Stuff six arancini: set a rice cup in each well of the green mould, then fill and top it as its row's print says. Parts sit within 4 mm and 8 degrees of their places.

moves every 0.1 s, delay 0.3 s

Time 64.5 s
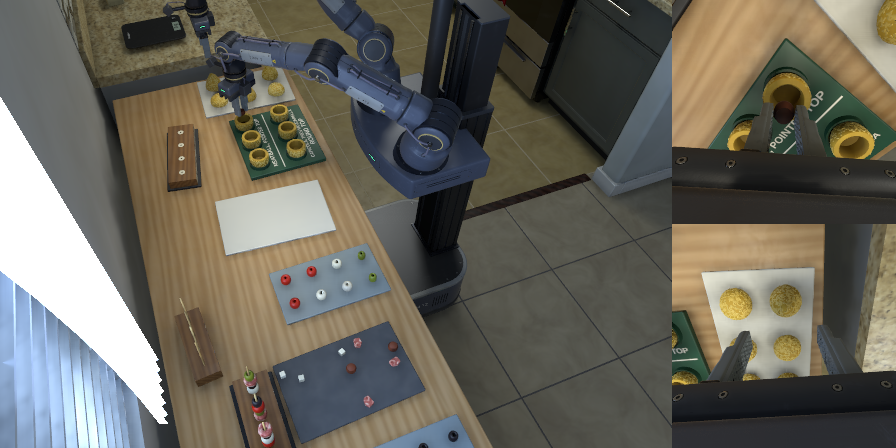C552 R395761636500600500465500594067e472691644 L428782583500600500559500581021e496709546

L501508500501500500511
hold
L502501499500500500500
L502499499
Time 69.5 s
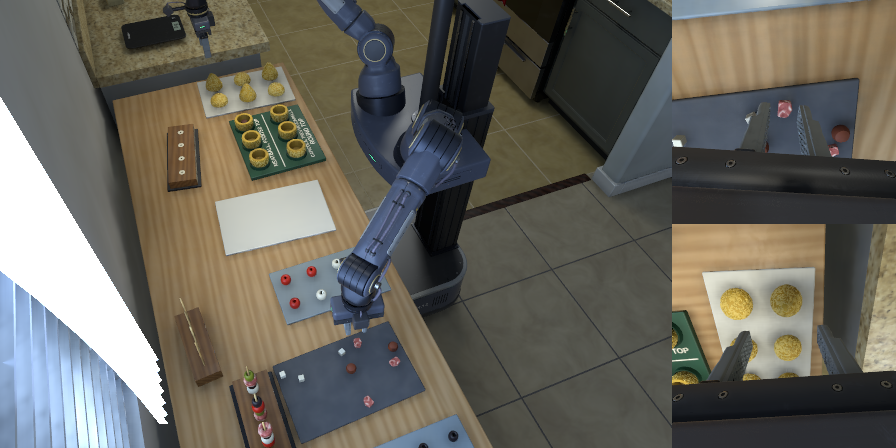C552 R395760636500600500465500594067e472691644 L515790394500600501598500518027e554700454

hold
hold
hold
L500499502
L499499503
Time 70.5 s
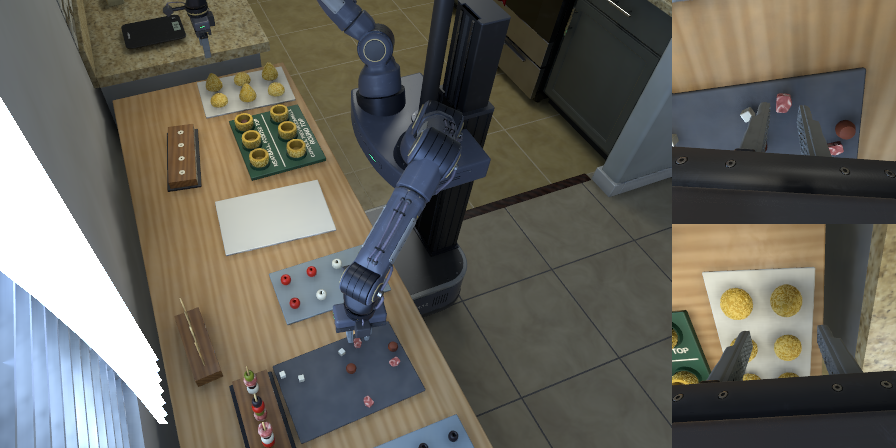C552 R395760636500600500465500594067e472691644 L515791393500600500598500518027e554702453

L501510500
L501512500
L501510501
L501507501
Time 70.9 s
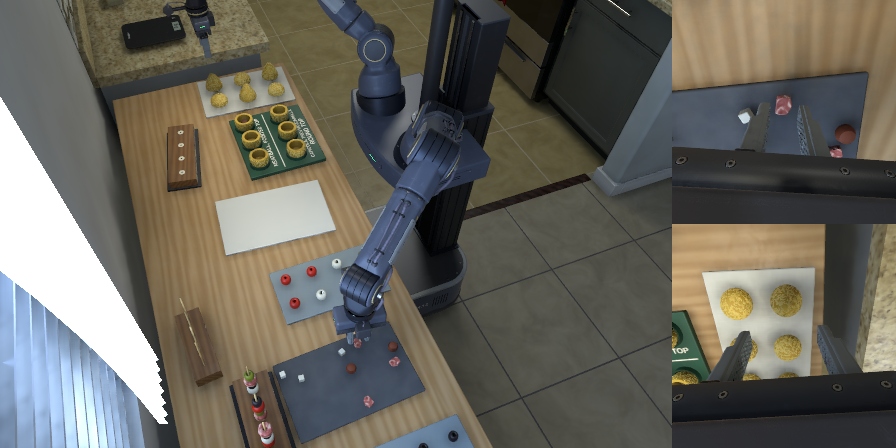C552 R395760636500600500465500594067e472691644 L515794393500600501598500522027e554703453

hold
hold
L501499500499500500489
hold
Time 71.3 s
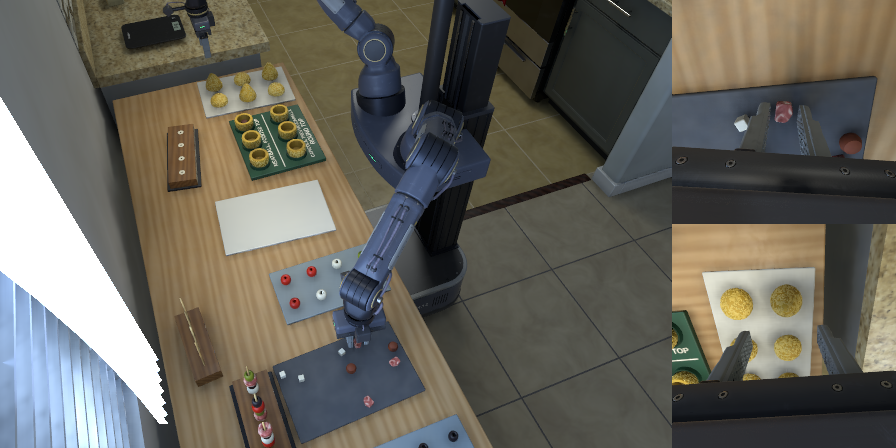C552 R395760636500600500465500594067e472691644 L515797393500600501598500522027e553704452

hold
hold
hold
hold
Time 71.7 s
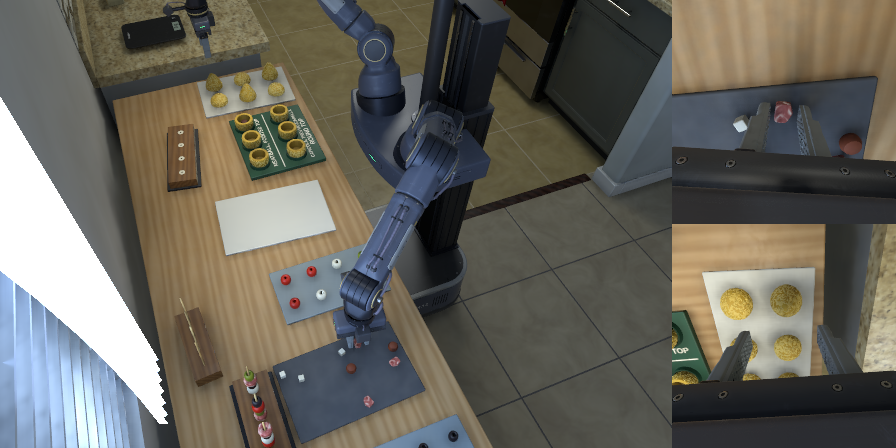C552 R395760636500600500465500594067e472691644 L515797393500600500598500522024e553704452

hold
L501500501
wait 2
L500493501
L500485504
L496476514500499501500
L493472528
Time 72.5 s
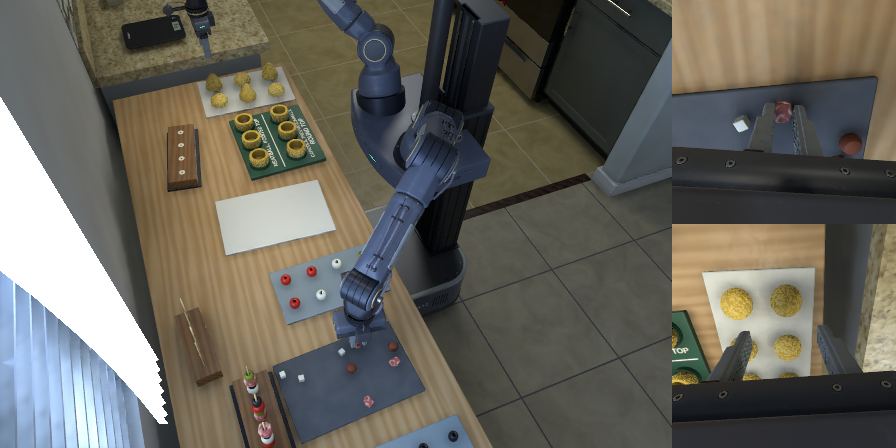C552 R395760636500600500465500594067e472691644 L515797393500600500598500522017e553704452

L489475540
L486480548
L485484553501499500500
L485487554
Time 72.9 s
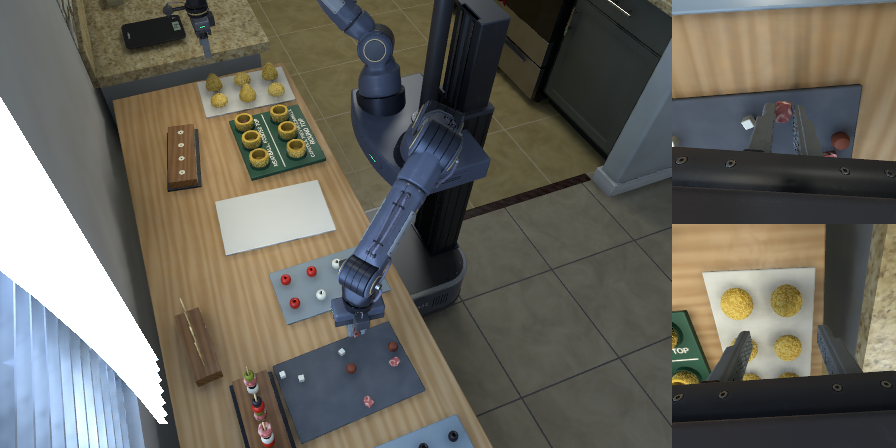C552 R395760636500600500465500594067e472691644 L513788400499600500597501523017e555693459

L486490552
L485491553500499499500
L485492553
L485493553
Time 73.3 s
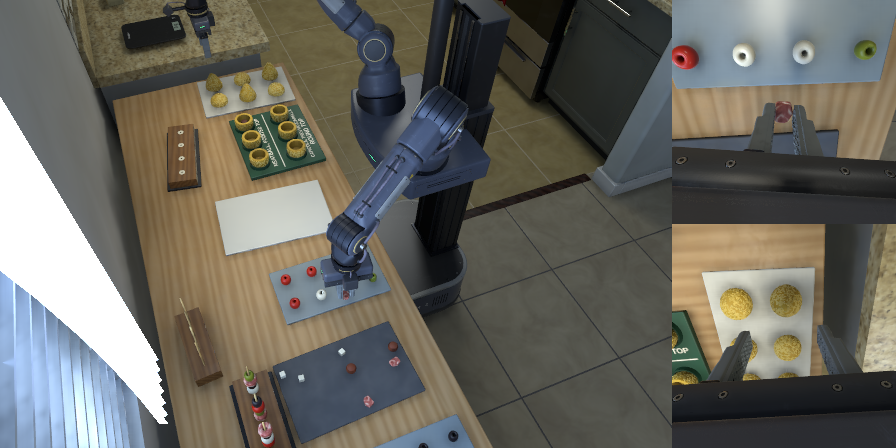C552 R395760636500600500465500594067e472691644 L506782422499600500597501524017e557682469

L485494553
L484495555501499501500
L485496554
L485496555
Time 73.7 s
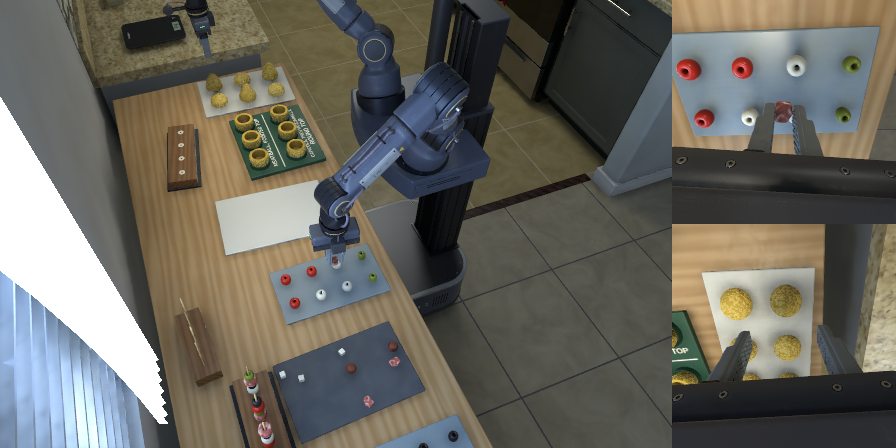C552 R395760636500600500465500594067e472691644 L500779445500600500597500525017e557675477

L485496553500499500500
L485497552
L485497554
L485497555
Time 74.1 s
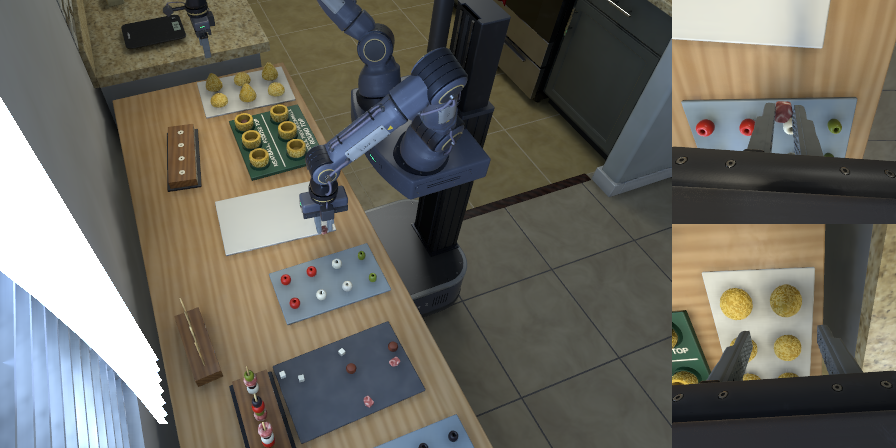C552 R395760636500600500465500594067e472691644 L493777468500600500597500526017e555672482

L485498554501499500500
L484498554
L485498554
L485499554500499500500
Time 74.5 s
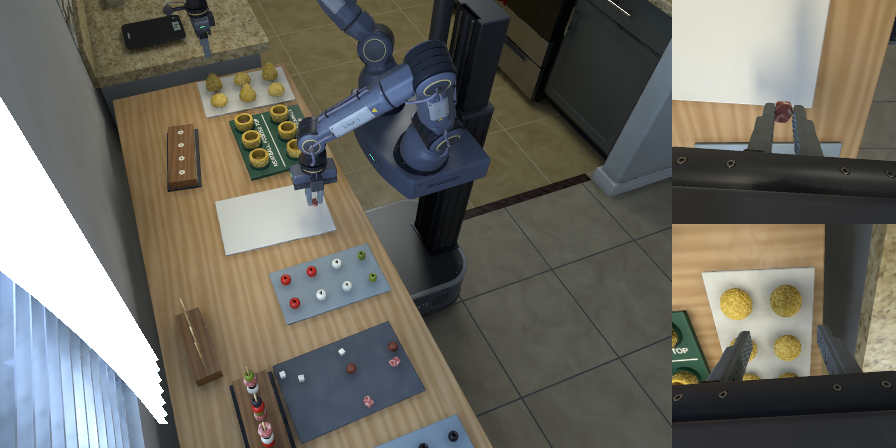C552 R395760636500600500465500594067e472691644 L486776491500600500596500527017e549671487

L485499553
L485499554
L485500553
L485500554
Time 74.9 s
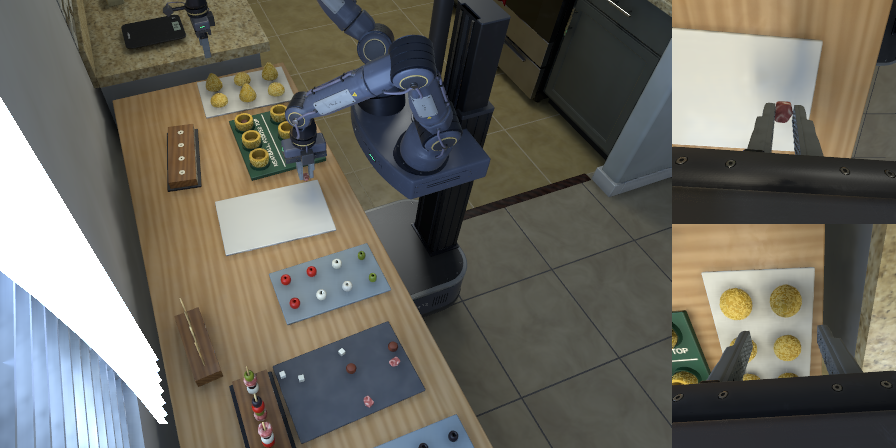C552 R395760636500600500465500594067e472691644 L479776514500600500596500528017e538672493

L485500554501499500500
L485500554
L485500554
L485501554500499501500
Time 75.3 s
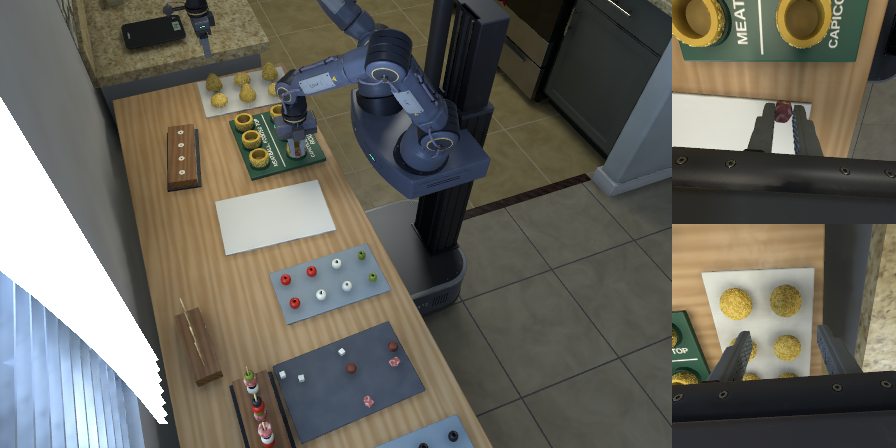C552 R394761636500600500465500594067e472691644 L472776536500600500596500528017e527674503

L485501553
L485502553
L485502552
L486503552501499500500
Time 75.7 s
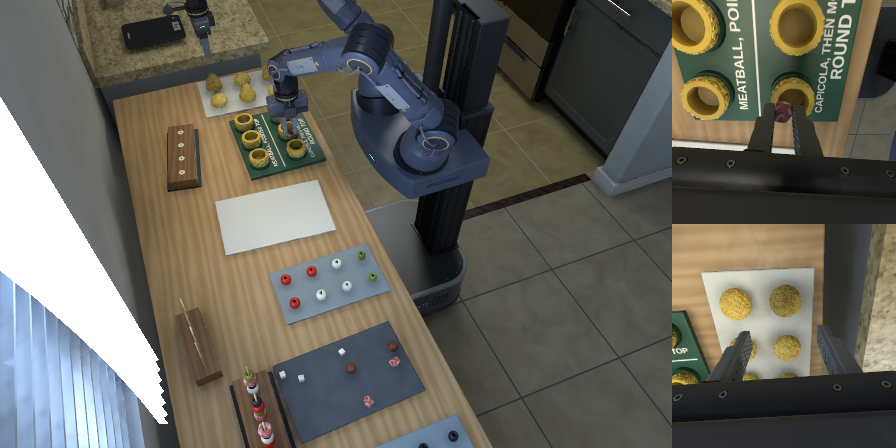C552 R394761636500600500465500594067e472691644 L466776560500600500595500530017e516679517

L487503550
L488504544
L491504532
L495504519
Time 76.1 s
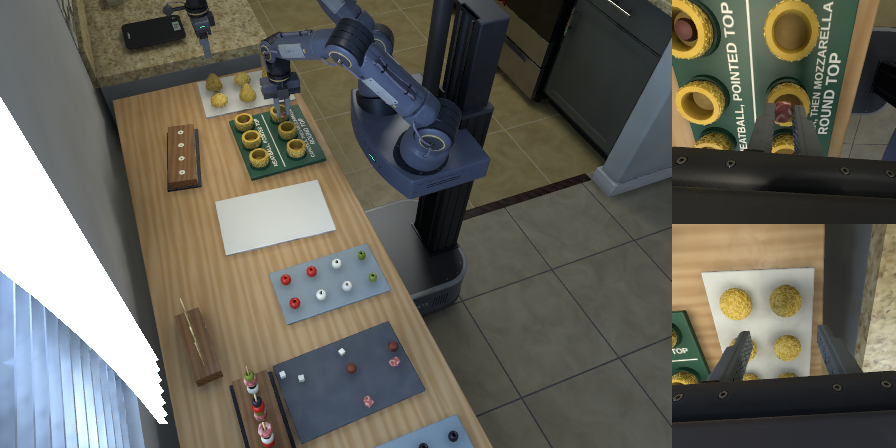C552 R394761636500600500465500594067e472691644 L459778582500600500595500531017e508687533

L498502508
hold
hold
hold
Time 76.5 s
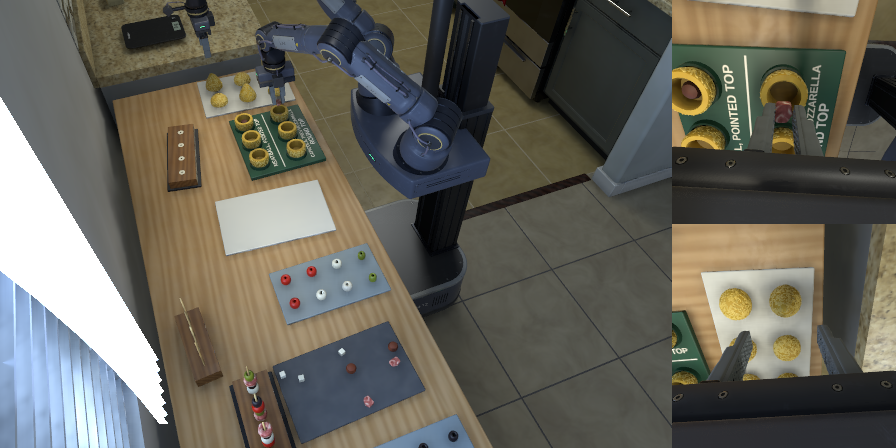C552 R394761636500600500465500594067e472691644 L455780594500600500595500531017e505692541

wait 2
L502500498
hold
L502499498
hold
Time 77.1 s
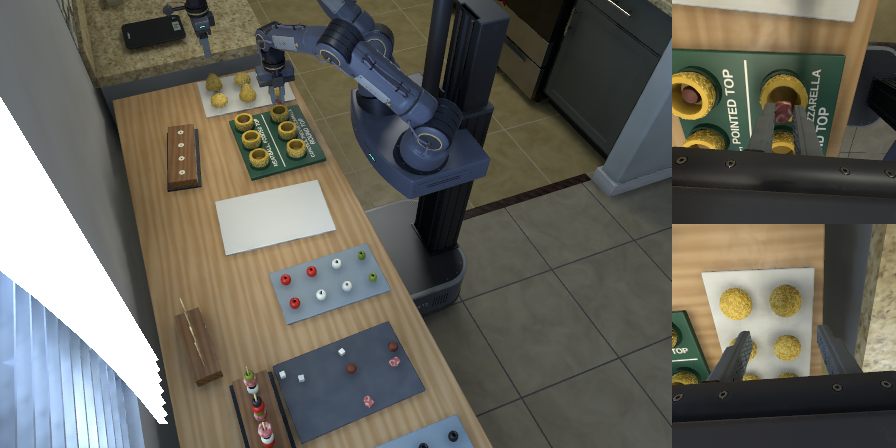C552 R394761636500600500465500594067e472691644 L455780594500600500595500531017e505692540

hold
L501504500
L501509500
L501514500
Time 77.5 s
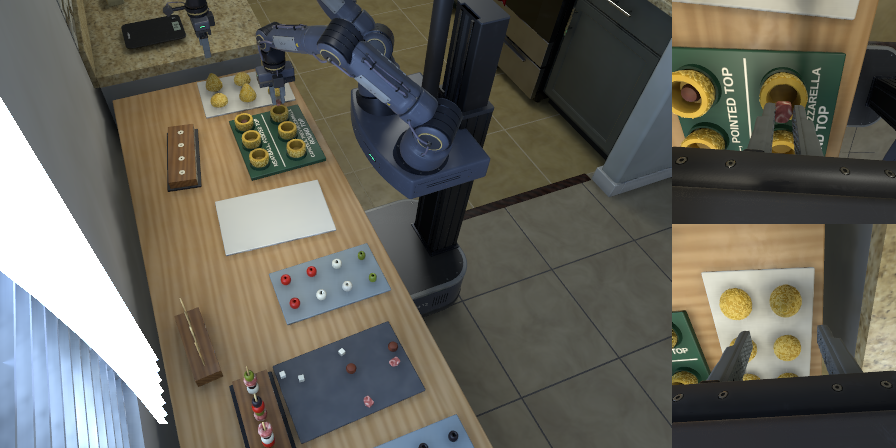C552 R394761636500600500465500594067e472691644 L456780594500600500595500531017e505692540

L501514500
L501512499
L501507499500500500510
L502503499
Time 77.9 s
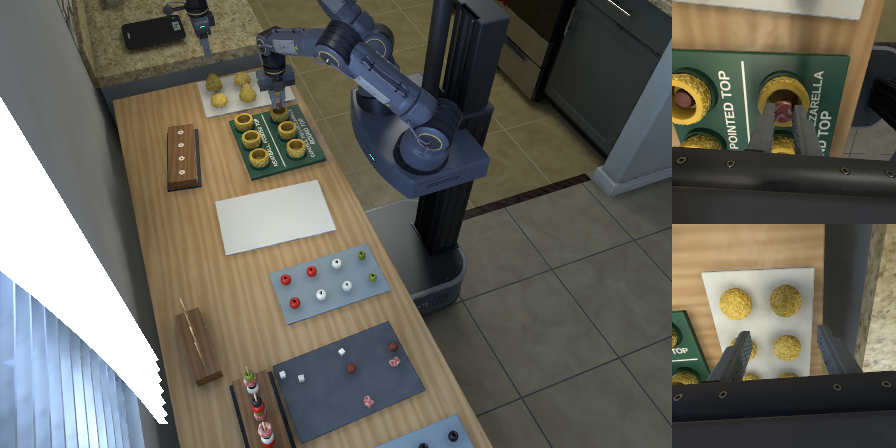C552 R394761636500600500465500594067e472691644 L455785594500600500595500531017e504694541

hold
hold
L501499500
hold
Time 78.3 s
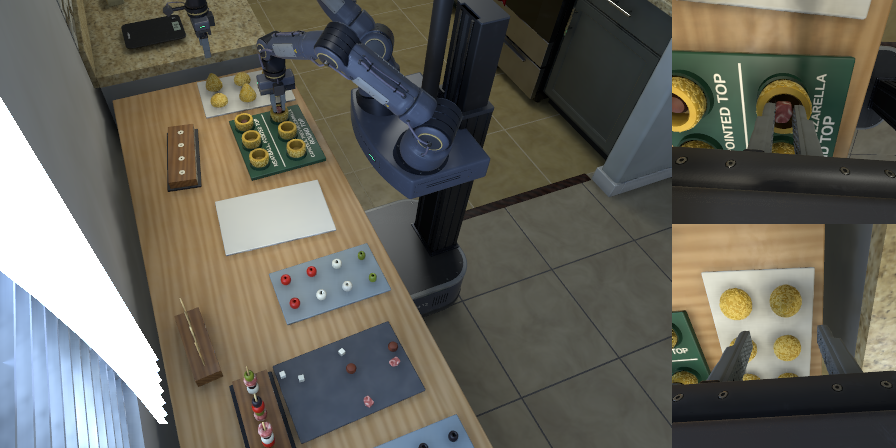C552 R394761636500600500465500594067e472691644 L455787594500600500595500531020e503695541

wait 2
L502493498
L502486494500498501500
L506483480500493501500
L510485464500488500494
